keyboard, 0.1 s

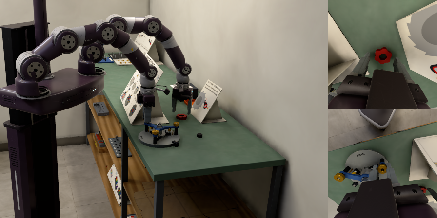R -51 678 1746, 0 100 0, -25 0 97, 25. L 120 716 1971, 1 100 0, 95 -1 -30, 69. Base. Camera 756, 1 34 94, 100 -4 0

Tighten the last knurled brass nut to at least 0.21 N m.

R> x10
